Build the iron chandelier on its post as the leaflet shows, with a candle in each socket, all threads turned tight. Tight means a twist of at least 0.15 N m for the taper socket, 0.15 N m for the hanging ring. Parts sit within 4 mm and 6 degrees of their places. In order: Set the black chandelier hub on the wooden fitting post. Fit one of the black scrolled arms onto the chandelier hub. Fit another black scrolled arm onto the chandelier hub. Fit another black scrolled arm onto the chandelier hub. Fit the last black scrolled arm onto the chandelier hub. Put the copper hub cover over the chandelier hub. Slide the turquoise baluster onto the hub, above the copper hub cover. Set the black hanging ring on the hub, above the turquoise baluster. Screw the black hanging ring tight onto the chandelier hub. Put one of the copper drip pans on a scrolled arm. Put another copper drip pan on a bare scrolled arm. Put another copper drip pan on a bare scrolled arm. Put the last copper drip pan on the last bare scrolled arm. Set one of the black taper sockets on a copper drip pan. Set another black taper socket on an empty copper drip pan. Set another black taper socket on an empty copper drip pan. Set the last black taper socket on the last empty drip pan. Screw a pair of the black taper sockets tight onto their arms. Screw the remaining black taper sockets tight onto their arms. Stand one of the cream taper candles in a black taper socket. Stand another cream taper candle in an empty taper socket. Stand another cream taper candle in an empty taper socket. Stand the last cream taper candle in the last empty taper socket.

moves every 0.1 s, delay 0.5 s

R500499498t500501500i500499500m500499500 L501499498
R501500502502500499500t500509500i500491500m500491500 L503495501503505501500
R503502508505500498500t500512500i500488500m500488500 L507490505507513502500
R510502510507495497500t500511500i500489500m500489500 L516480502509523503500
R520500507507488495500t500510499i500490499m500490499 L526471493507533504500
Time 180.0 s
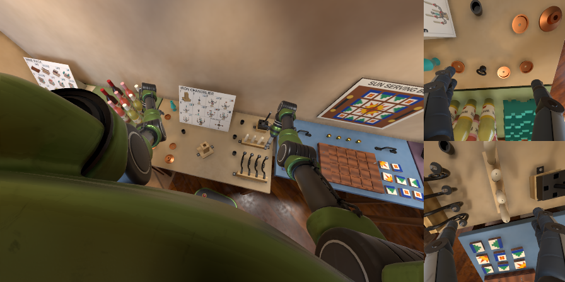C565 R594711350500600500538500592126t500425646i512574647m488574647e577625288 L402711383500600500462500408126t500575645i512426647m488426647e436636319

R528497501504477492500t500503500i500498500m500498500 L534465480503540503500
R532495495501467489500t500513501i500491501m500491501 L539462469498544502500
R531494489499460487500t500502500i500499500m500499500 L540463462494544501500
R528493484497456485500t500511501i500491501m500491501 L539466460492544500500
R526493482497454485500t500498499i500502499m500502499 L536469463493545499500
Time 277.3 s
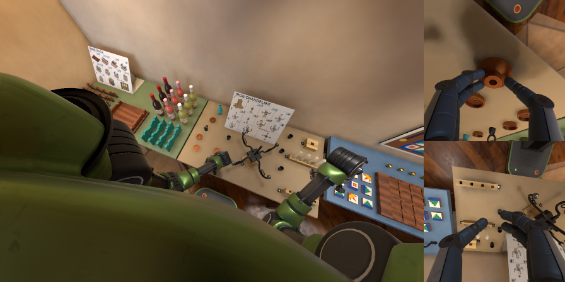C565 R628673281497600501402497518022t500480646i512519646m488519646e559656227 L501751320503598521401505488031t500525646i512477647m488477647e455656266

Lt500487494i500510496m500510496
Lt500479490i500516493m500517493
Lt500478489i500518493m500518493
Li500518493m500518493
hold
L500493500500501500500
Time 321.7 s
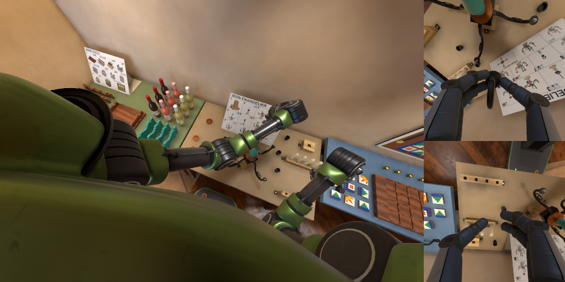C565 R627673280497600501402497518022t500480646i512519646m488519646e559656226 L584673351515599502454505589017t500517644i512483646m488483646e508633294

L495494493 B449509500
B453508499
B463506499
B479504500
hold
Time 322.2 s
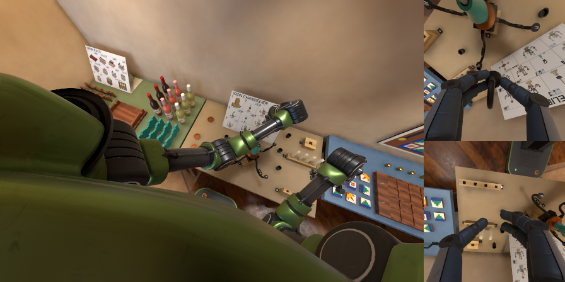C566 R626673278496600500402496518022t500480646i512519646m488519646e554656220 L582674349515599501454505589017t500517644i512483646m488483646e503633287

Lt500482493m500519492
hold
hold
hold
hold
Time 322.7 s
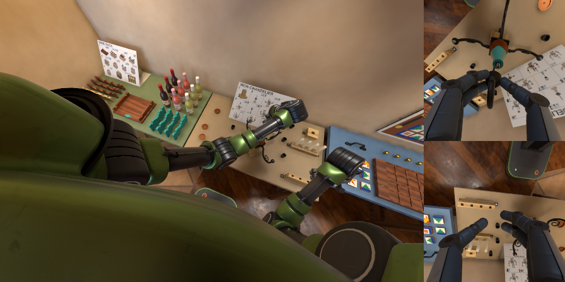C565 R628672282497600502402497518022t500480646i512519646m488519646e561656231 L585672353516599503454505589017t500517644i512483646m488483646e511632298

hold
hold
hold
hold
hold
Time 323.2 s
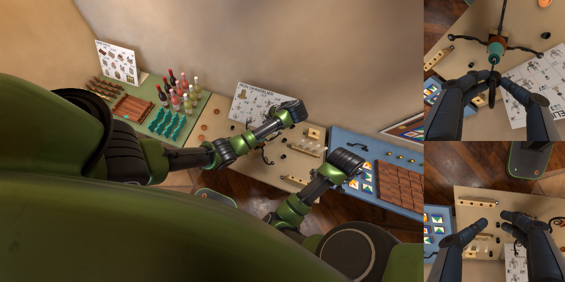C565 R627673280497600501402497518022t500480646i512519646m488519646e558656225 L583673350515599502454505589017t500518645i512484646m488484646e507633293

hold
hold
hold
R499499500
hold
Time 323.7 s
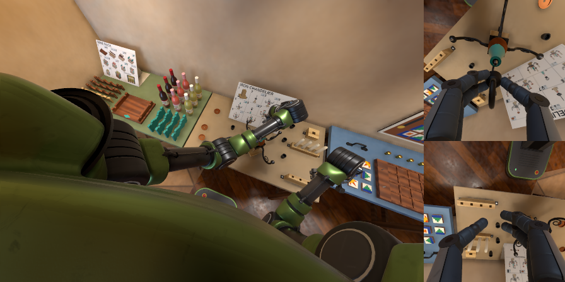C565 R627673280497600501402497518022t500480646i512519646m488519646e558656226 L584674351515599502454505589017t500518645i512484646m488484646e508632293

hold
hold
hold
hold
hold
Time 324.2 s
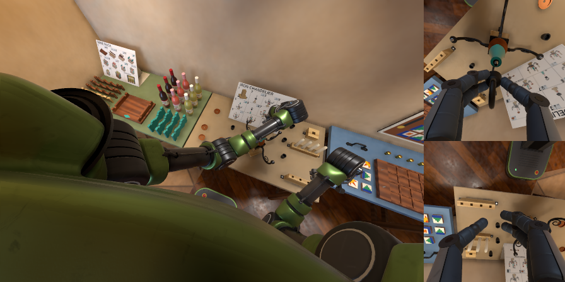C565 R627673280497600501402497518022t500480646i512519646m488519646e559656227 L584673351515599502454505589017t500518645i512484646m488484646e508633294

hold
L499499500
hold
hold
hold
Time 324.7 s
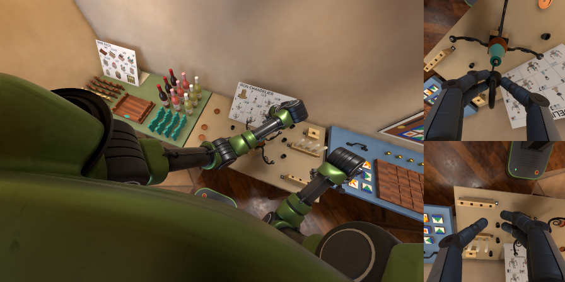C565 R627673280497600501402497518022t500480646i512519646m488519646e559656227 L584673351515599502454505589017t500518645i512484646m488484646e508633294

R498499499
hold
hold
hold
L491503496500500502500
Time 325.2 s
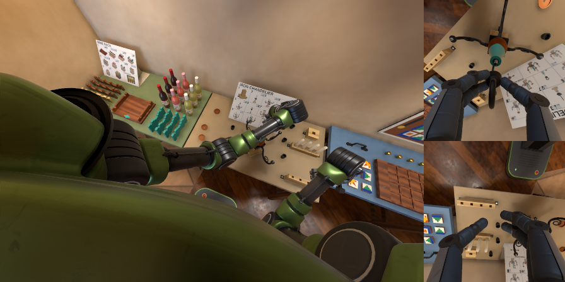C565 R627673280497600501402497518022t500480646i512519646m488519646e559656227 L584673351515599502454505589017t500518645i512484646m488484646e508632294

L485506492500500503500
L484509492500500504500
L489510494500500503500
L494510497
L497509499
L498508499
L498507499
L498505499
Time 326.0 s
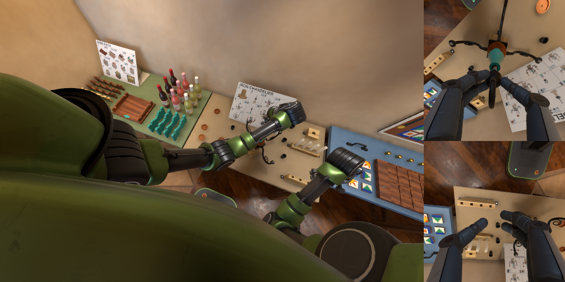C565 R627673280497600501402497518022t500480646i512519646m488519646e559656227 L580676349512599502454504589017t500518645i512484646m488484646e506635292

hold
hold
hold
hold
L499500500500514500500t500480491
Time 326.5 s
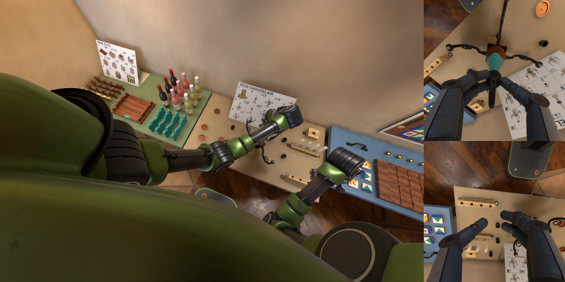C565 R627673280497600501402497518022t500480646i512519646m488519646e559656227 L579680349511599502454503589017t500518645i512484646m488484646e505635292

L499500500500531500500
L499501500500550500500
L499501500500562500500
L499501500500562500500
L499500500501554499500
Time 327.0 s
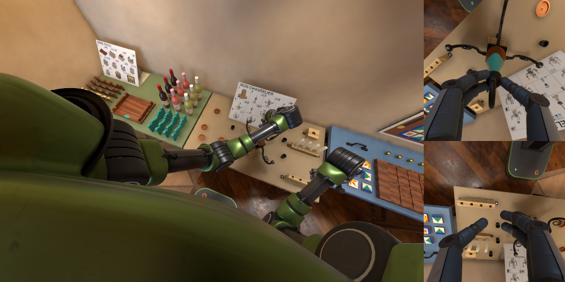C565 R627673280497600501402497518022t500480646i512519646m488519646e559656227 L579680349511599502457503590017t500518645i512484646m488484646e505635292

L499500500501537499500
hold
hold
hold
hold
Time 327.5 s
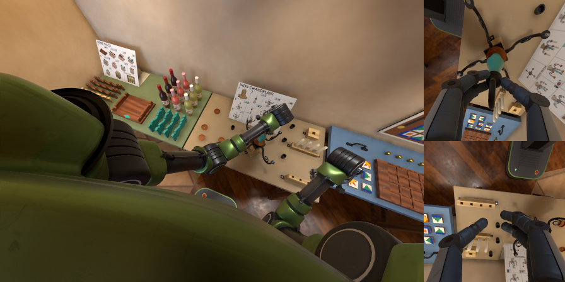C565 R627673280497600501402497518022t500480646i512519646m488519646e559656227 L580680349508599493530504595017t500518644i512484646m488485646e498640292

hold
Lt500489497i500509497m500509497
Lt500501500i500501500m500501500
Lt500502500i500499500m500499500
Lt500502500i500497500m500497500
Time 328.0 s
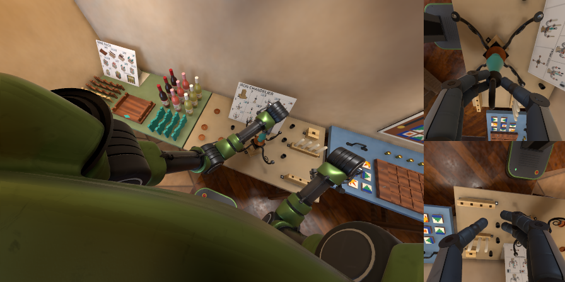C565 R627673280497600501402497518022t500480646i512519646m488519646e559656227 L580680349507599493546503589017t500518645i512484646m488484646e496641292

Lt500503500i500496500m500496500
Lt500507500i500492500m500491500
Lt500508500i500492500m500492500
Lt500505500
hold
Li500499501
L499500499500494500500
L498500499500483500500
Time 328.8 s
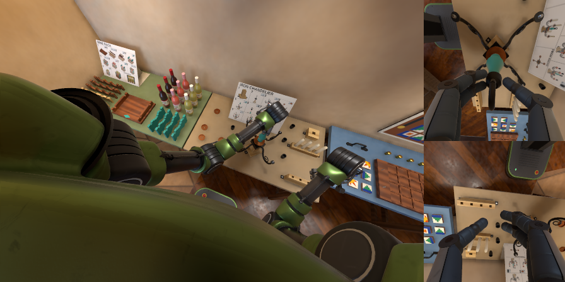C565 R627673280497600501402497518022t500480646i512519646m488519646e559656227 L580680349507599493546503589032t500526645i512477646m488476646e496641292

L498500499500470500500
L498500499500457500500
L498500499500448500500
L498500499501443500500
L499499499501441500500
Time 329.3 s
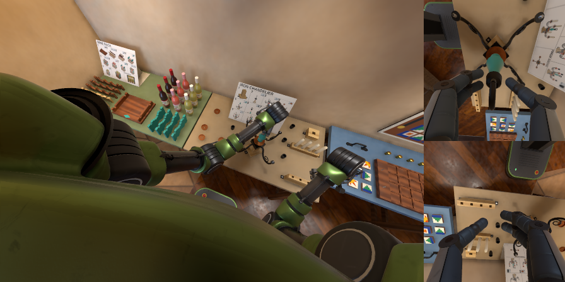C565 R627673280497600501402497518022t500480646i512519646m488519646e559656227 L580680349508599493541503591037t500528645i512473647m488474646e496641292

L499499499501440500500
L499499499501444501500
L498499499501452501500
L498499499501465501500
L498499499500480500500
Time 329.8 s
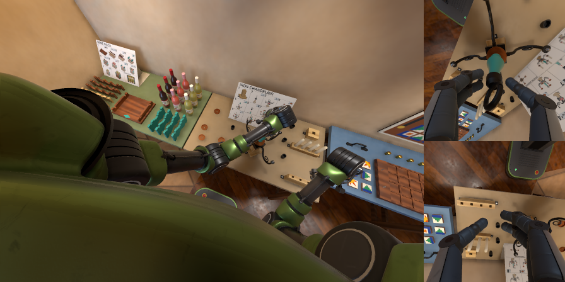C565 R627673280497600501402497518022t500480646i512519646m488519646e559656227 L579681349511599499472504596037t500528645i512474647m488474646e503637292

L498499499500491500500
hold
hold
hold
Lt500497501i500505500m500503501
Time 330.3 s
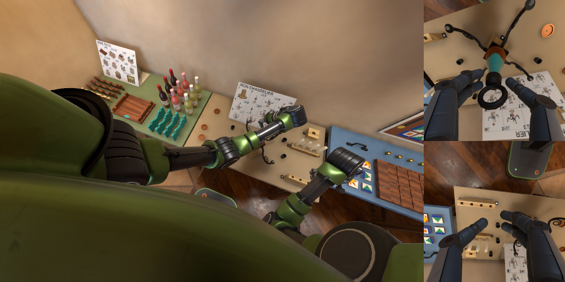C565 R627673280497600501402497518022t500480646i512519646m488519646e559656227 L579681349509599506422503562037t500528645i512474647m488474646e511630295

Lt500496501i500506500m500504501
hold
Lt500495500i500506500m500505500
Lt500494500i500506500m500506500
Lt500494500i500506500m500506500
Lt500494500i500501500m500506500
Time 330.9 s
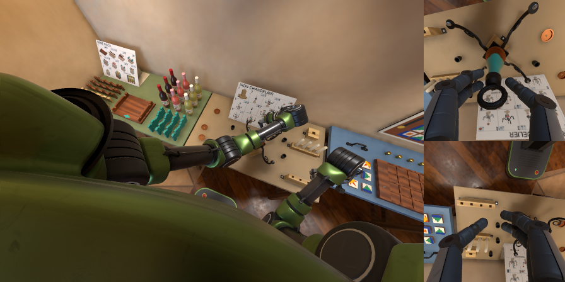C565 R627673280497600501402497518022t500480646i512519646m488519646e559656227 L579681349508599506420503560033t500526646i512477647m488475647e512629295

Lt500499499i500500499m500506499
Lt500494498i500506498m500504499
Lt500486494i500514495m500510496
L498499500500502500500t500481492i500517494m500514494
L499499500500513500500
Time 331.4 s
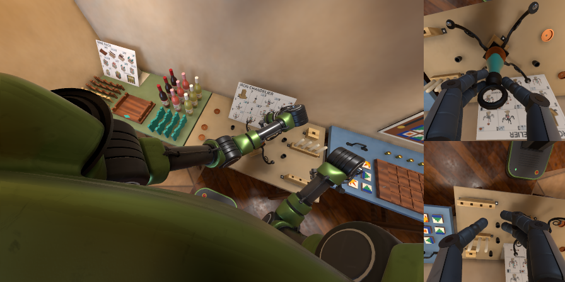C565 R627673280497600501402497518022t500480646i512519646m488519646e559656227 L579681349509599506420503560021t500520646i512481648m488482647e512629295

L499499500500528500500t500483493
L499499500500546499500
L499499500500560499500
L499499500500568499500
L499499500501571500500t500481492i500516494m500514494
L499499500501572499500t500479490i500518493m500516493
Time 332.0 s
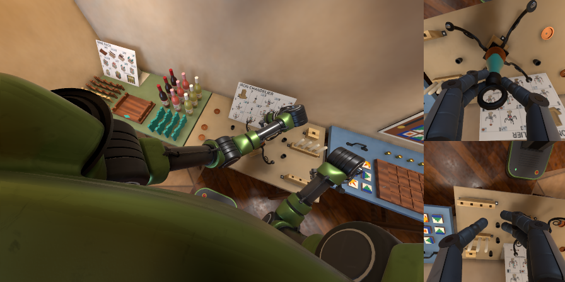C565 R627673280497600501402497518022t500480646i512519646m488519646e559656227 L579681349509599505428503569017t500518645i512483647m488484646e510631294

L499499499501571499500t500477489i500519492m500518492
L499499499501563498500
L499498499501552498500
L499498499500534498500
L499498499500518499500
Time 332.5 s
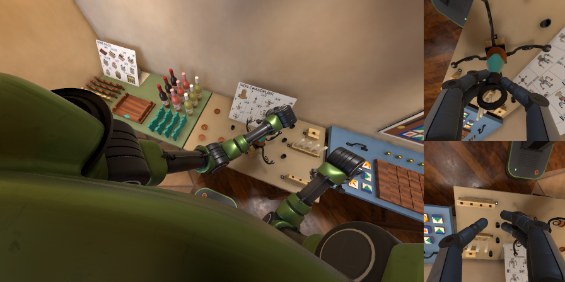C565 R627673280497600501402497518022t500480646i512519646m488519646e559656226 L580681349509599494511505599017t500518645i512484646m488484646e499640291

hold
hold
hold
hold
Lt500488496i500510497m500509497
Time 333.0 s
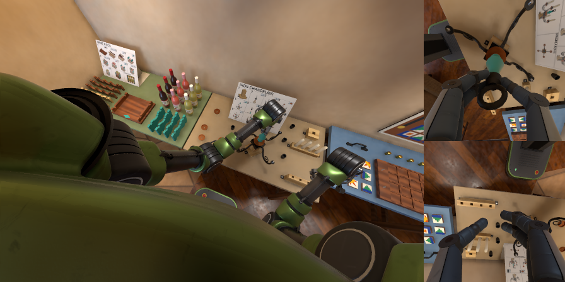C565 R627673280497600501402497518022t500480646i512519646m488519646e559656226 L580681349505599491570503571016t500518645i512484646m488484646e495641293

Lt500499500i500501500m500501500
Lt500501500i500499500m500499500
Lt500502500i500497500m500497500
Lt500503499i500496499m500496499
Lt500507500i500491500m500491500
Lt500509500i500491500
Lt500505500i500494500
Lt500502500
